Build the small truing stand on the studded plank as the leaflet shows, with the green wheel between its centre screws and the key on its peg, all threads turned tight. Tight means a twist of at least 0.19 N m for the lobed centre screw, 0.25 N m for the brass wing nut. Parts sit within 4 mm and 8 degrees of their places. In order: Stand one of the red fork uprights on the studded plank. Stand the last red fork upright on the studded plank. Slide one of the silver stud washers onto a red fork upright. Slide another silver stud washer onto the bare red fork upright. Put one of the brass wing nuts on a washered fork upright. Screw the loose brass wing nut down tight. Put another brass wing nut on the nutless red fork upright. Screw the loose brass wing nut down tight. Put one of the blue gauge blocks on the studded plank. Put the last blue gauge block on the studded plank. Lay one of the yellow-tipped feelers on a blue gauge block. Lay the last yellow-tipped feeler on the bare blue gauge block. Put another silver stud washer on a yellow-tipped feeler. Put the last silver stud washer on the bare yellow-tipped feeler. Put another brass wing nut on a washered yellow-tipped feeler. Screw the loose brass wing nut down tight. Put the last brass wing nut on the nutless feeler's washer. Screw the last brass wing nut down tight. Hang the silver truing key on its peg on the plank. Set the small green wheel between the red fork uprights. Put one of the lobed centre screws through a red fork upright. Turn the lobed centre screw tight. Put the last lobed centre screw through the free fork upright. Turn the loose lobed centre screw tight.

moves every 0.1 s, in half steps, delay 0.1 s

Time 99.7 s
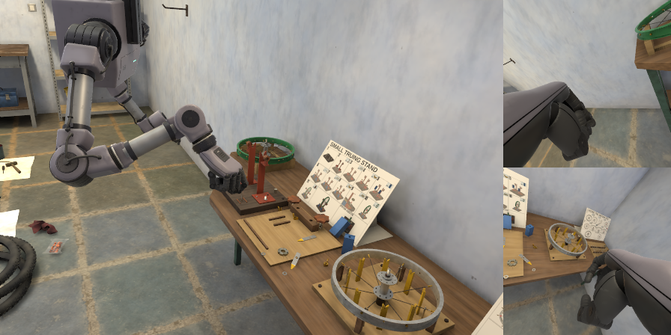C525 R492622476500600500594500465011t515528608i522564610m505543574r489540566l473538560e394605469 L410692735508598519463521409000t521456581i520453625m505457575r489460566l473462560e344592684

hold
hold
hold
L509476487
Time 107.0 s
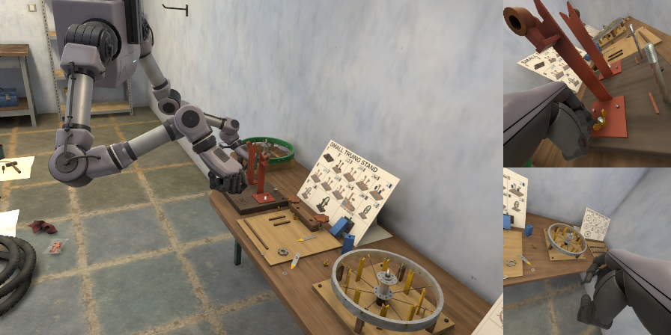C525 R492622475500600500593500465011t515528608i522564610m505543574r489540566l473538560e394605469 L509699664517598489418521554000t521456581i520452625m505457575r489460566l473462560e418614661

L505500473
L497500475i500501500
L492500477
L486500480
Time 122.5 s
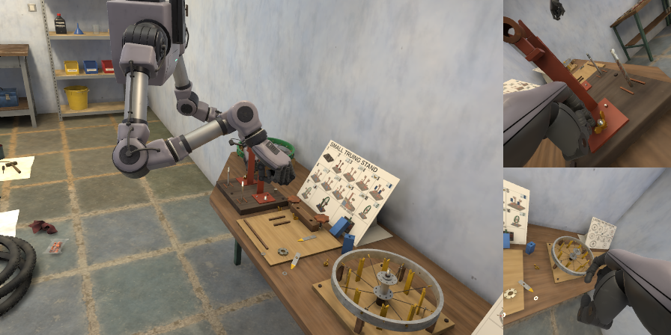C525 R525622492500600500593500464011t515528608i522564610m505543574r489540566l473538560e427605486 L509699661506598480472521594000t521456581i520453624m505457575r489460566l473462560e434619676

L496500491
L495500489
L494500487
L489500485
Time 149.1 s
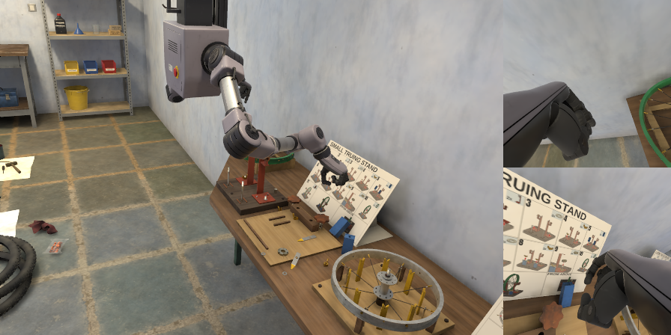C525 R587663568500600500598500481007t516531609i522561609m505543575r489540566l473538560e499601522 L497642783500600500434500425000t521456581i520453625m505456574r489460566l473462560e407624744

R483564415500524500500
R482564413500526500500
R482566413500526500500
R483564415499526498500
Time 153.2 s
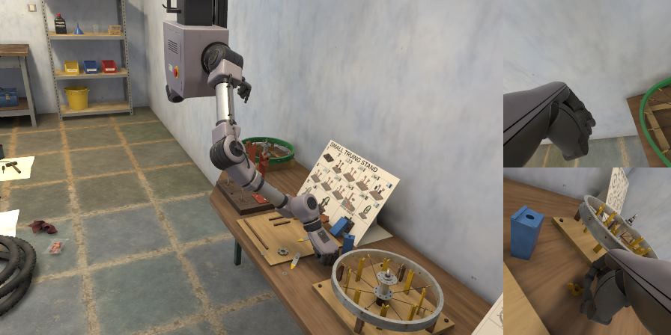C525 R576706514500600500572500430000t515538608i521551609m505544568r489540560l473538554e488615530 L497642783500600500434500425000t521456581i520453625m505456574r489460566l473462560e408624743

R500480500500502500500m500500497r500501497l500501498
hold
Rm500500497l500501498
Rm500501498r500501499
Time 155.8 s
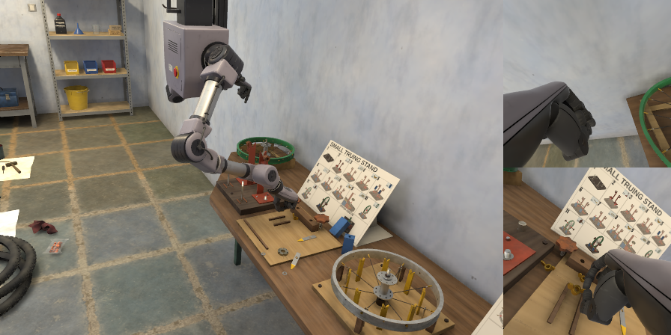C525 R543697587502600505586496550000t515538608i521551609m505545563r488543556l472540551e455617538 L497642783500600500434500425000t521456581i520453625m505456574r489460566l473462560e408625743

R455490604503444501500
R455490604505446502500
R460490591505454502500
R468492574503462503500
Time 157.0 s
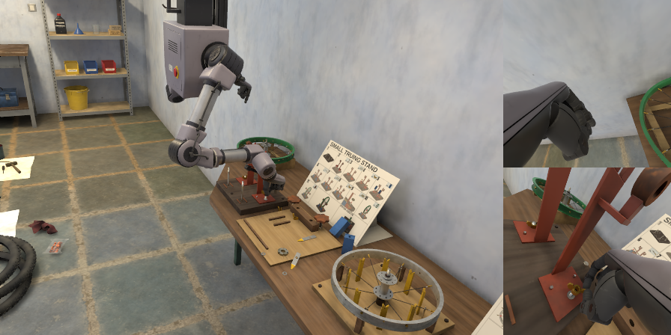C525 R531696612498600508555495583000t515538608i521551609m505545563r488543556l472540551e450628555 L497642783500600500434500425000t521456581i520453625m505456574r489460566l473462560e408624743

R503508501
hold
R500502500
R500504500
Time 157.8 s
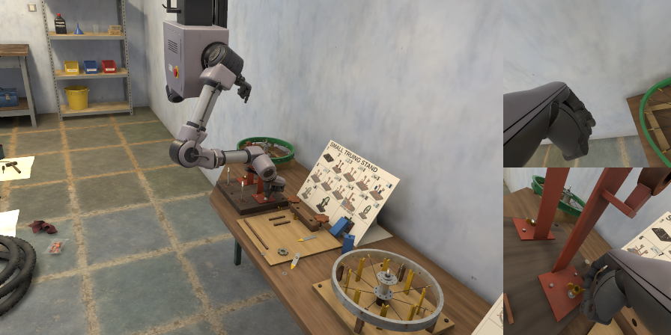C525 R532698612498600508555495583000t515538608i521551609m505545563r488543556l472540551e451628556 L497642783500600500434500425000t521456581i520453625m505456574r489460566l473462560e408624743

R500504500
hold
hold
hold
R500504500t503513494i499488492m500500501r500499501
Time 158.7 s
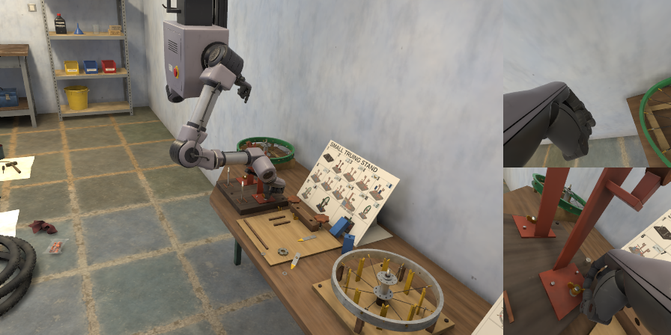C525 R532700612498600508555495583000t515537608i521552609m505545563r488543555l472540551e451629557 L497642783500600500434500425000t521456581i520453625m505456574r489460566l473462560e408624743

Rt500498500i500501500
Ri500501500
Rt500497500i500503500
Rt500494500i501508500m500499503r500498503l500499502
Rm500499507r500499505l500499504
Rt500497500m500498507r500499505l500499505
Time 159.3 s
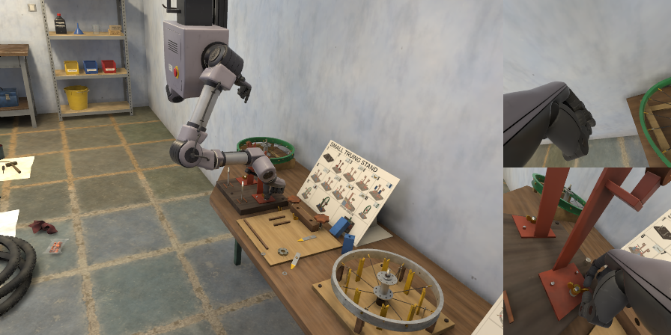C525 R532700612498600508555495583005t515532608i522559609m505544566r488542558l473539553e451629557 L497642783500600500434500425000t521456581i520453625m505456574r489460566l473462560e408624743

Rt500500501m500500506r500499506l500499505
Rt500501500m500500505r500499505l500499504
R500498500t500501500r500499504l500499503
R500490500r500499503
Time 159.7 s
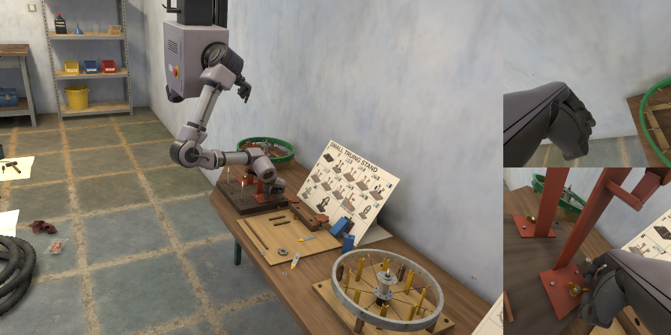C525 R532700612498600508555494583005t515532608i522561609m505543573r489541564l473538558e451629557 L497642783500600500434500425000t521456581i520453625m505456574r489460566l473462560e408624743

R500480500l500500501
R500466500
R500460500
R500472500
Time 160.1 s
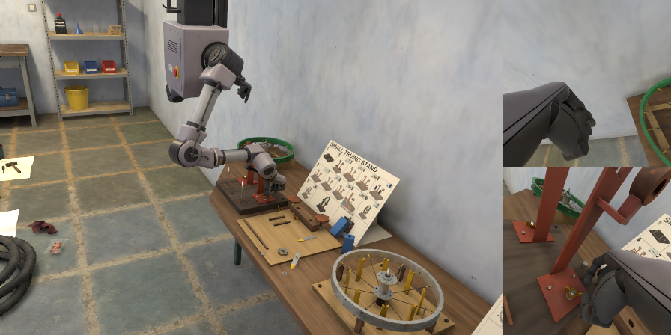C525 R532695612498600508555494583005t515532608i522561609m505543574r489540566l473538559e451628555 L497642783500600500434500425000t521456581i520453625m505456574r489460566l473462560e408624743

hold
hold
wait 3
Rt504502501i500504503m500500502
Rt523512502i502523509m500499515r500499506l500500501
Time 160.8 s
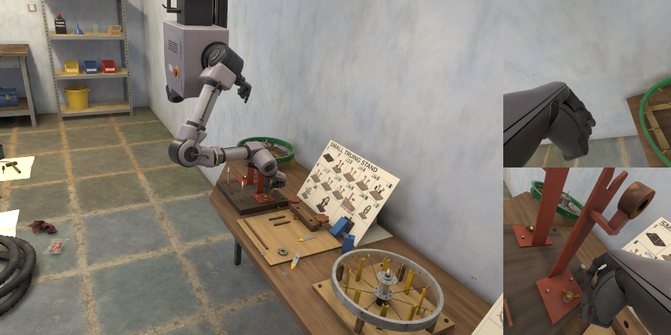C525 R532692612498600508555495583005t515532608i522561609m505543574r489540566l473538559e450627554 L497642783500600500434500425000t521456581i520453625m505456574r489460566l473462560e408624743

Rt541530496i504548508m500528545r500508533l501499514
Rt543546482i506565493m500581544r497550553l496522540
Rt524554469i506557480m500602515r492594532l487565537
Rt498546469m500578487r491595497l483581511
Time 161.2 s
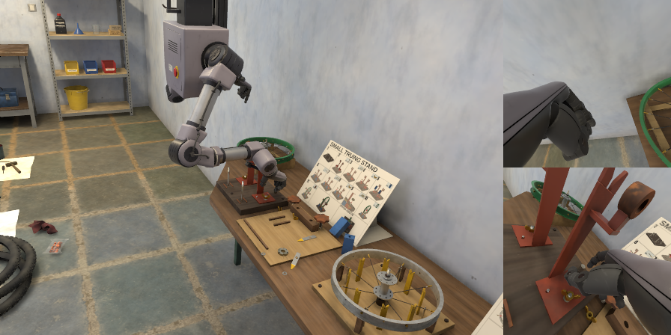C525 R532693612498600508555495583031t567576595i529628610m505615625r486586621l469559600e451627554 L497642783500600500434500425000t521456581i520453625m505456574r489460566l473462560e408624743

Rt490528480i502513489l487560489
Rt495508493i500500501m500507494
Rt498493505i497477519m500481511r500496504l499503497
Rt494478512i494445529m500433515r505455521l504482511
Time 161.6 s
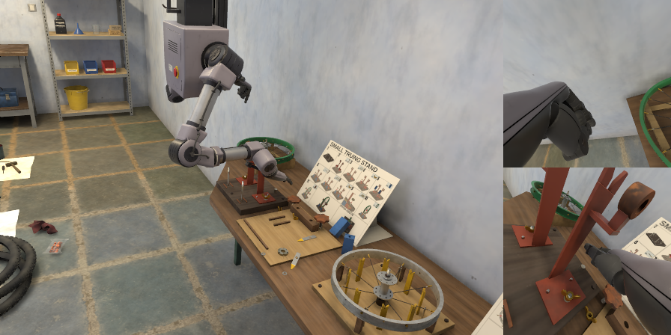C525 R532692612498600508555494583024t559600577i529636606m505643611r480642600l457618590e451627554 L497642783500600500434500425000t521456581i520453625m505456574r489460566l473462560e408624743

Rt483466512i492424523m500404483r508411504l513440509
Rt471457503i493430506m500422457r507411465l515426482
Rt471463496i496456496m500463457r504445446l511443461
Rt479476493i498481496m500492479
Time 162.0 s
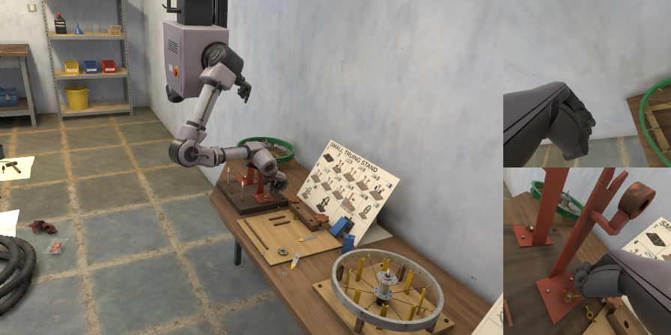C525 R532692612498600508555495583000t532556586i521552626m505545583r489542580l472542579e450627554 L497642783500600500434500425000t521456581i520453625m505456574r489460566l473462560e408624743

Rt491490497m500498493
Rt497498498m500500495l500499494
R499500503501490497500t499498499l500500496
R498502505505472496500
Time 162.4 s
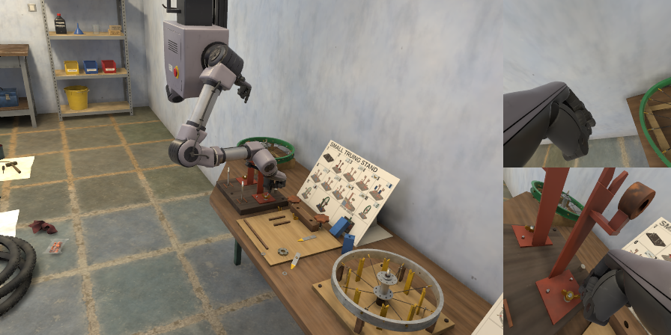C525 R532693613498600508553494585000t523545582i520548625m505544575r489540566l473537561e451627553 L497642783500600500434500425000t521456581i520453625m505456574r489460566l473462560e408624743

R500502509507458492500
R502502508509452491500t499500499
R500502509510452493500t499500499
R500504509511452495500 L500500500
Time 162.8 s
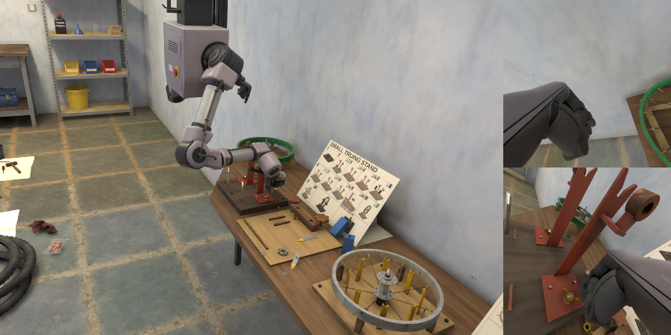C525 R532693615501599513524487596000t522544581i520547625m505544575r489540566l473538560e460626547 L497642783500600500434500425000t521456581i520453625m505456574r489460566l473462560e408625743

R500504509511452495500
R500504509512452497500
R499502507510462498500
R500500504
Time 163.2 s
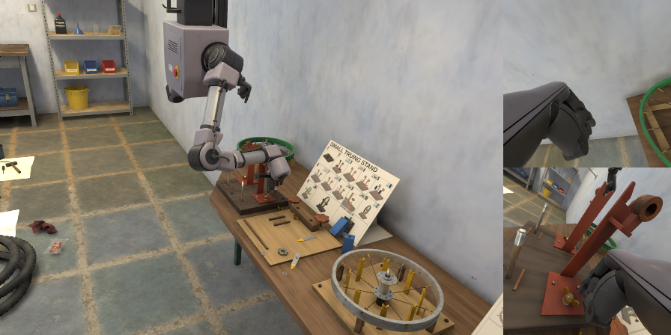C525 R532694617499598520493480598000t521544580i520547625m505544575r489540566l473538560e471627545 L497642783500600500434500425000t521456581i520453625m505456574r489460566l473462560e408625743

hold
hold
hold
R502512499
R502524499
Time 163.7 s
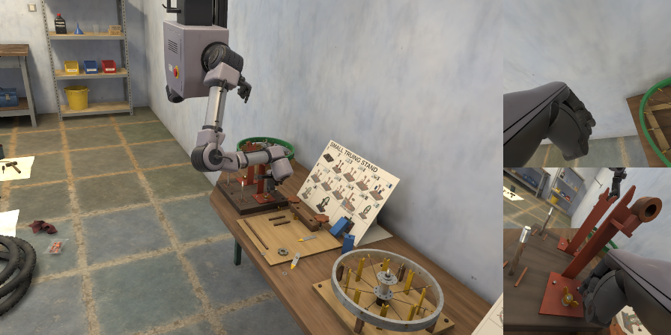C525 R532694617498598521491479597000t521544580i520547625m505544575r489540566l473538560e471627545 L497642783500600500434500425000t521456581i520453625m505456574r489460566l473462560e408625743

R507522492
R511512482
R507504468
R494502463
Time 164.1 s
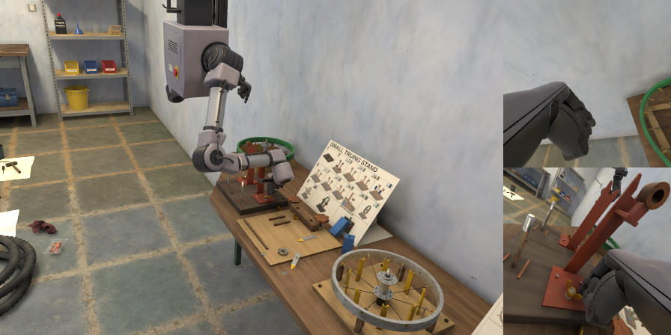C525 R533697615498598521491479597000t521544580i520547625m505544575r489540566l473538560e473628545 L497642783500600500434500425000t521456581i520453625m505456574r489460566l473462560e408625743

R479502468
R469502475i500497499
R460502490i500496499
R458502504i500495498
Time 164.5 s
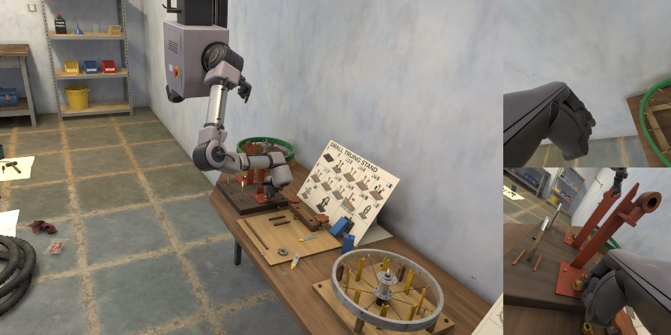C525 R531698609498598521491479597000t521544580i521550626m505544575r489540566l473538560e473622538 L498642783500600500434500425000t521456581i520453625m505456574r489460566l473462560e408625743

R464500523
R478500534500498500500
R499500540i500503501
R514500540i500504502
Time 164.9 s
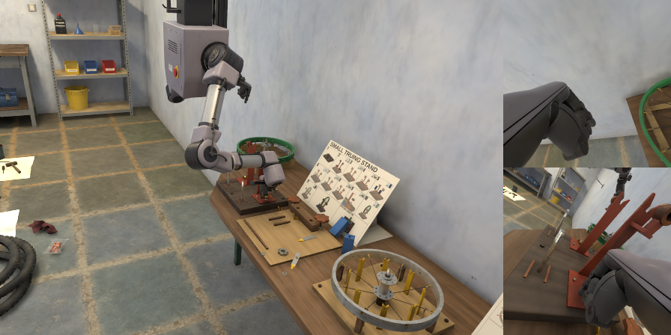C525 R524698613498598520490479597000t521543581i520543623m505544575r489540566l473538560e466625543 L497642783500600500434500425000t521456581i520453625m505456574r489460566l473462560e408625743

R527500530i500505502
R537498518i500502501
R541498499i500505502
R539498484
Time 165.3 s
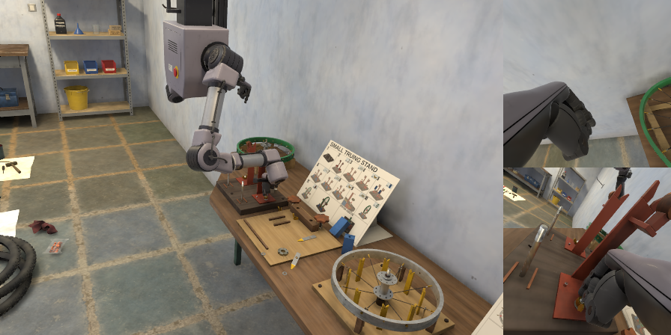C525 R528698617498598521490479597000t521544580i520545624m505544575r489540566l473538560e468629548 L497642783500600500434500425000t521456581i520453625m505456574r489460566l473462560e408625743

R526500470i500502501
R511500462
R491500462i500497499
R478502466
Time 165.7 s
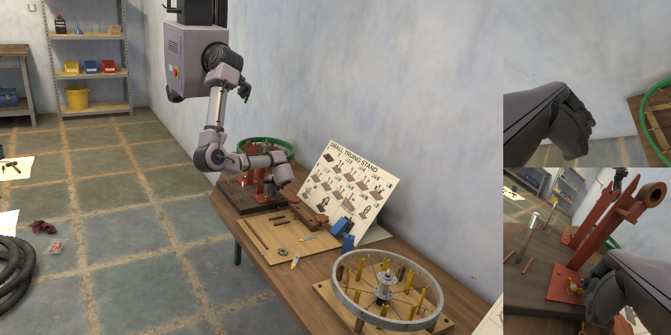C525 R533698612498598521490479597000t521544580i521552626m505544575r489540566l473538560e474625541 L497642783500600500434500425000t521456581i520453625m505456574r489460566l473462560e408625743

R466502478i500495498
R455502492i500495498
R459502512i500498499
R471500529i500501500
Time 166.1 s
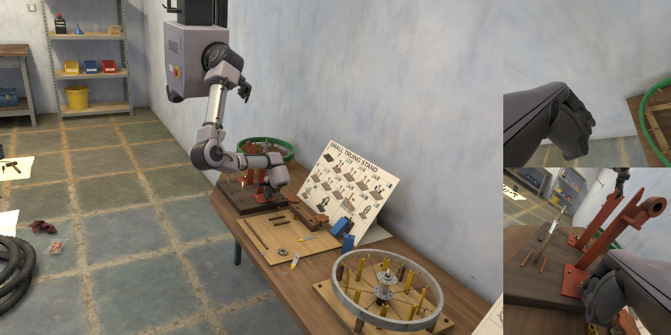C525 R528698609498598520490479597000t521544580i520545624m505544575r489540566l473538560e471622538 L498642783500600500434500425000t521456581i520453625m505456574r489460566l473462560e408625743

R489500538i500504501
R503500540
R518500536i500506502
R532500527
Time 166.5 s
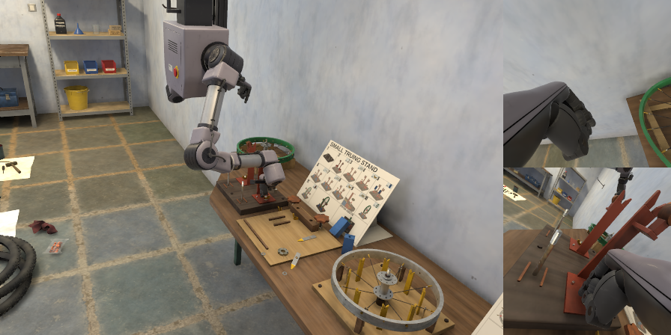C525 R524698614498598520490479597000t521543581i520543623m505544575r489540566l473538560e466626545 L497642783500600500434500425000t521456581i520453625m505456574r489460566l473462560e408625743

R539500508i501506502
R542498492i500504501
R533498476i500504501
R522500466i500503501
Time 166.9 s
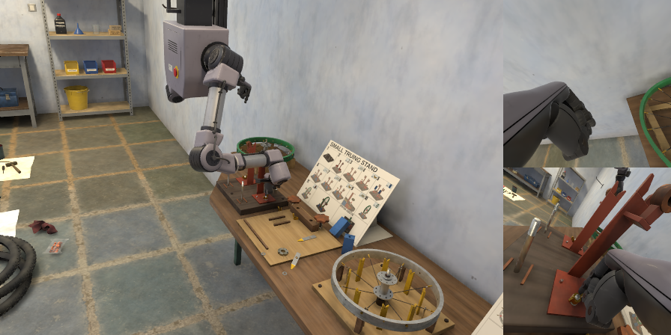C525 R531698617498598521490479597000t521544580i520547624m505544575r489540566l473538560e472628546 L497642783500600500434500425000t521456581i520453625m505456574r489460566l473462560e408625743

R503500459
R487502462
R471502471
R462502484i500498499
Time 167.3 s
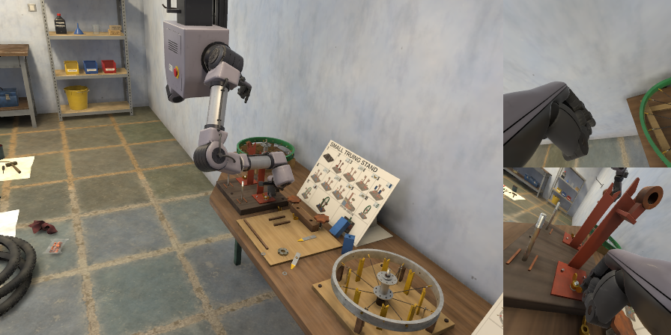C525 R532698610499598521490479597000t521544580i521552626m505544575r489540566l473538560e473623539 L498642783500600500434500425000t521456581i520453625m505456574r489460566l473462560e408625743

R457502502i500498499
R463502519
R476500535
R492500541i500503501
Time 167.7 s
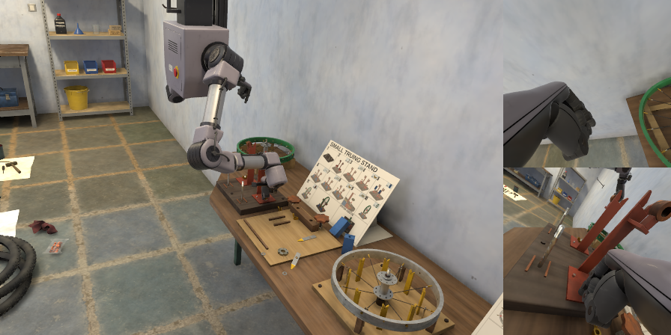C525 R524698611498598521490479597000t521544580i520544623m505544575r489540566l473538560e467624541 L497642783500600500434500425000t521456581i520453625m505456574r489460566l473462560e408625743

R511500539i500503501
R526500532
R537498518i500504501
R543498502i500505501
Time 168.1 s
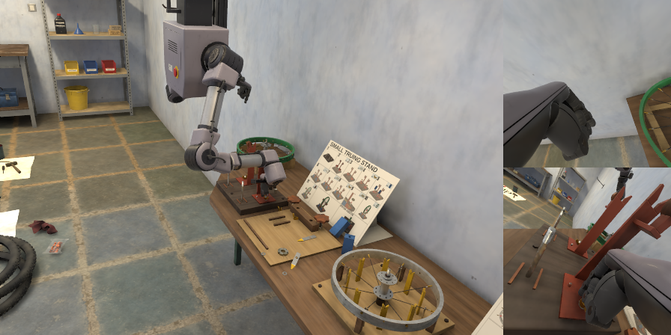C525 R527699617498598521490479597000t521543580i520544623m505544575r489540566l473538560e467629549 L497642783500600500434500425000t521456581i520453625m505456574r489460566l473462560e408625743

R539498484i500505501
R531500471i500506502
R513500461
R497500460i500503500
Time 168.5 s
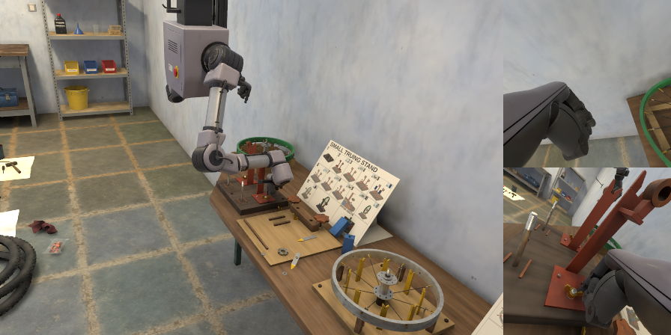C525 R533698614498598521490479597000t521544580i521550625m505544575r489540566l473538560e473627544 L497642783500600500434500425000t521456581i520453625m505456574r489460566l473462560e408625743

R480502465
R467502476
R456502491
R456502509i500500499
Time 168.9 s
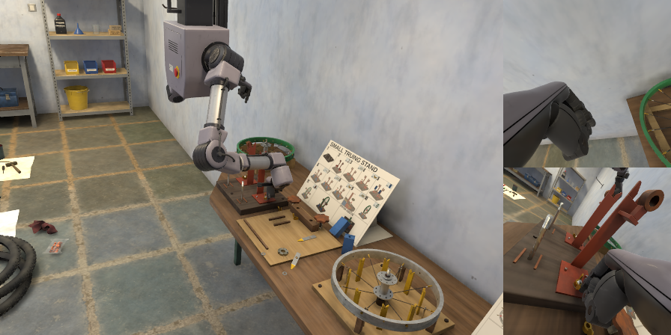C525 R529698609499598521490479597000t521544580i520548625m505544575r489540566l473538560e471622538 L498642783500600500434500425000t521456581i520453625m505456574r489460566l473462560e408625743

R470500527
R486500537
R503500540
R516500539
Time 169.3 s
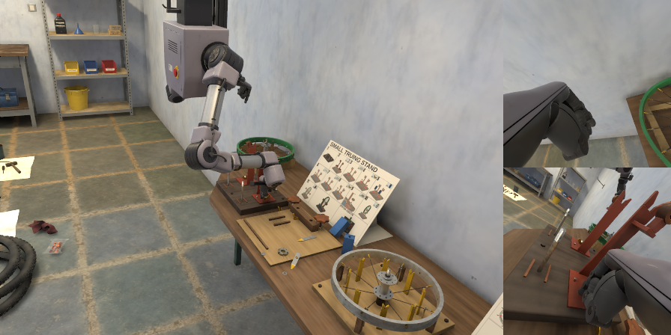C525 R524699613498598520490479597000t521544580i520544623m505544575r489540566l473538560e465626545 L497642783500600500434500425000t521456581i520453625m505456574r489460566l473462560e408625743

R531500525
R540500510i501506502
R541498492i501507502
R537500481i501507502
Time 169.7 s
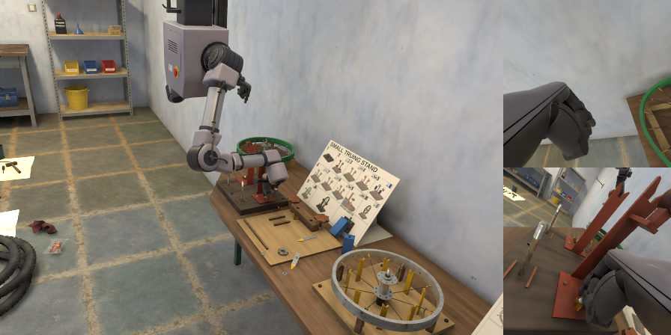C525 R529699617498598521490479597000t521544580i520547624m505544575r489540566l473538560e470629548 L497642783500600500434500425000t521456581i520453625m505456574r489460566l473462560e408625743

R526500470i501507501
R515498465500504500500
R501498464500516500500
R491500467500530500500
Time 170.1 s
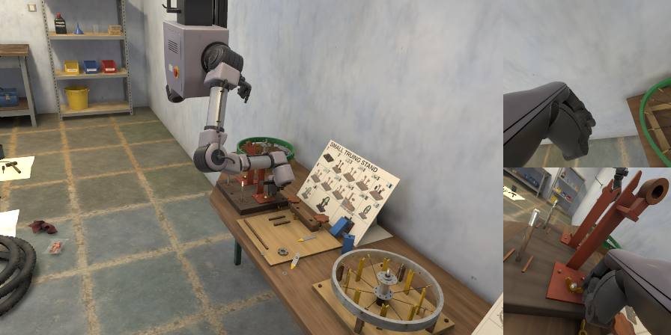C525 R533699613498598521491479597000t521544580i521553626m505544575r489540566l473538560e474627544 L497642783500600500434500425000t521456581i520453625m505456574r489460566l473462560e408625743

R483502473500538500500i500501500
R478502477498538501500
R473502484498538501500i500497499
R469500490500540500500i500495498
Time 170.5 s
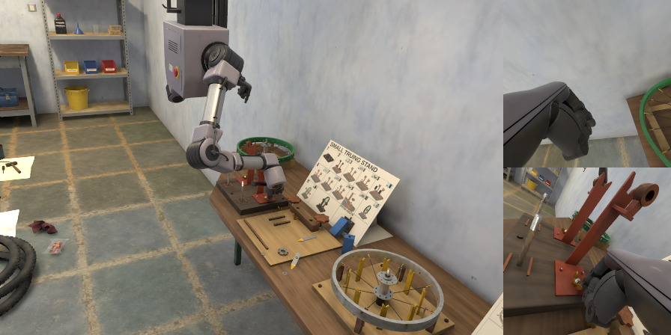C525 R532699608503598521514479597000t521544580i521557627m505544575r489540566l473538560e467620537 L498642783500600500434500425000t521456581i520453625m505456574r489460566l473462560e408624743

R465502496500536500500i499494498
R463502501498530501500i499493498
R464502503499518503500i499493498
R462504504i500495498
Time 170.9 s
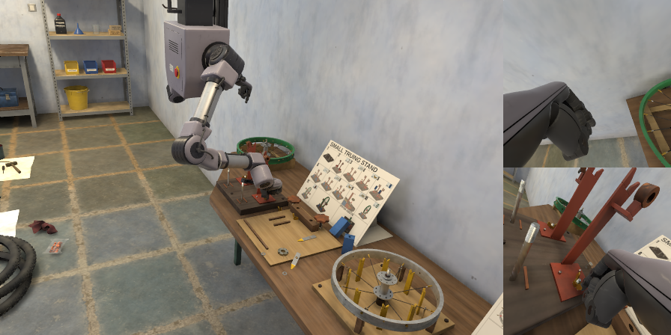C525 R529698608510598519539479590000t521544580i521554627m505544575r489540566l473538560e452619542 L499642783501600500434500425000t521456581i520453625m505456574r489460566l473462560e408625743

R464504503i500495498
R463504506i500494498
Ri499493497
R466504502
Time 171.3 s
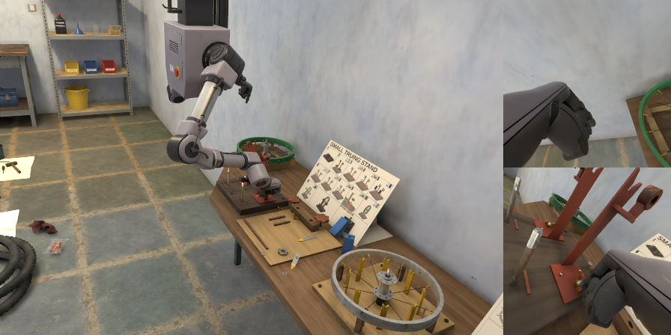C525 R528698608511598518540478589000t521544580i521551626m505544575r489540566l473538560e450620543 L499642783501600500434501425000t521456581i520453625m505456574r489460566l473462560e408625743

hold
hold
R486502504
R505498506
R509478500
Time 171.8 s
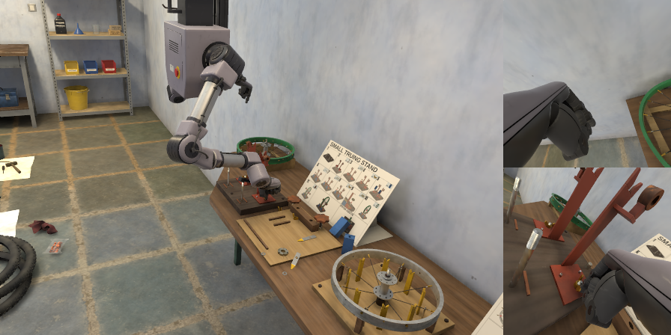C525 R529698609510598519540479589000t521544580i521549625m505544575r489540566l473538560e452621543 L498642783501600500434500425000t521456581i520453625m505456574r489460566l473462560e408625743

R507460492
R505466491i500499499
R504486498i500501500
hold
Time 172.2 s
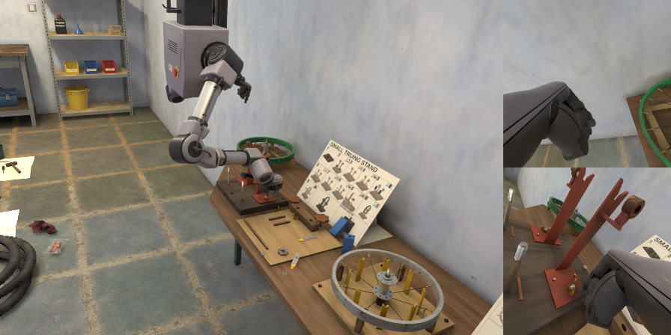C525 R530693608509598519540479589000t521543580i520544623m505544575r489540566l473538560e455618539 L497642783500600500434500425000t521456581i520453625m505456574r489460566l473462560e408625743

hold
hold
hold
Rt500501502i500505502
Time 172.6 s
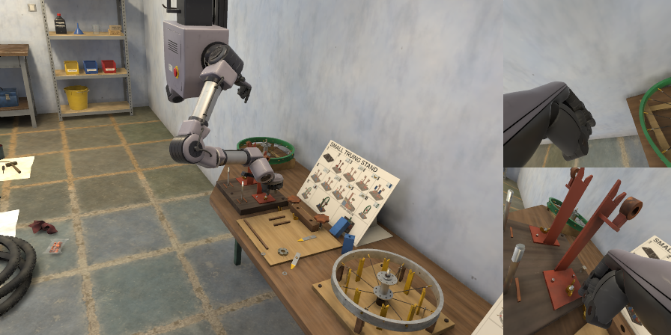C525 R530692608509598519540479589000t521543580i520544623m505544575r489540566l473538560e455618538 L497642783500600500434500425000t521456581i520453625m505456574r489460566l473462560e408625743

Rt499499516i502519505m500501511
Rt497482538i504539506m500514535
Rt495454541i504547502m500537547
Rt496450526i504542497m500557537
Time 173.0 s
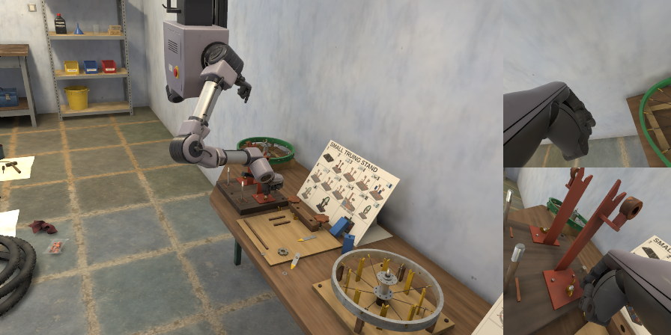C525 R530693608509598519540479589007t519537608i522569629m505548599r489540566l473538560e455618538 L497642783500600500434500425000t521456581i520453625m505456574r489460566l473462560e408625743

Rt497462506m500544516
Rt499482498i502515496m500526502
Rt499492498m500512499
hold
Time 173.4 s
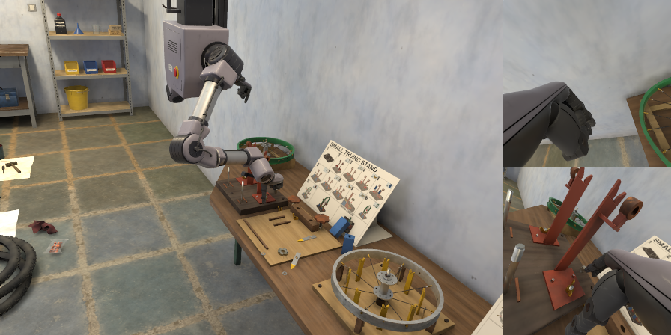C525 R530693608509598519540479589096t515490624i525601626m505601625r489540566l473538560e455618538 L497642783500600500434500425000t521456581i520453625m505456574r489460566l473462560e408625743

hold
hold
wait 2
R517498484498522501500t500509502i500497501m500496500
R534498464496544502500t500512501i499494501m500493500
